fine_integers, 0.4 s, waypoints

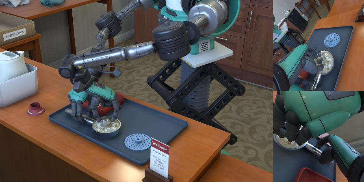R 524 161 25, 2 0 -100, 85 53 2, 19, tips 17 31 123, 25 65 124, 11 65 124, -10 42 56, -22 42 51. L 468 250 61, 1 1 -100, 99 -15 1, 29, tips 15 -23 124, 24 -69 125, 7 -67 125, -10 -41 66, -22 -39 59. Base. Camera 726 1193 680, -32 -82 -47, -93 37 -1
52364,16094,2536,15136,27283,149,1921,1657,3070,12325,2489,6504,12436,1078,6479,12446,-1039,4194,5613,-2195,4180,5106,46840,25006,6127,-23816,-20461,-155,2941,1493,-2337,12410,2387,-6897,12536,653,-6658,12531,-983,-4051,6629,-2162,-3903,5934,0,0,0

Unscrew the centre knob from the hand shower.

52358,15876,1306,15155,27299,-29,440,2174,7454,9924,2101,4330,11617,455,4165,11343,-1060,4210,5599,-2152,4184,5091,47005,25120,6052,-12732,-28802,-31,926,1644,-4122,11991,2225,-5978,12319,552,-5890,12253,-983,-4045,6288,-2062,-4003,5734,-13,-2,-2
